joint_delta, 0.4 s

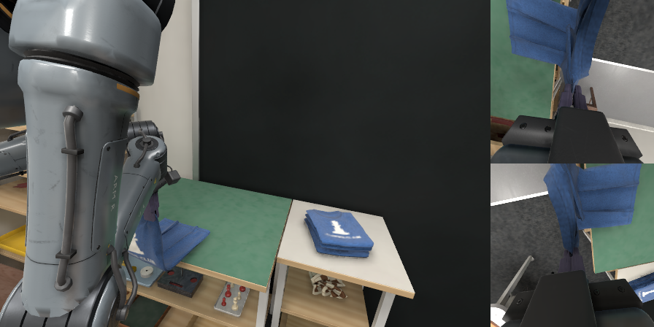R joints -18 0 -23 129 -27 -110 -42, 283 -84 226, 8 0 -100, 100 0 8, 4. L joints -5 16 -44 128 12 -110 -55, 291 72 225, 8 0 -100, -100 0 -8, 7. Torso joints 591. Base. Camera -174 -457 571, 91 26 -33, 30 -95 7

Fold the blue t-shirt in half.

R506496502497502497496496 L505496504497499496497499 B500500500
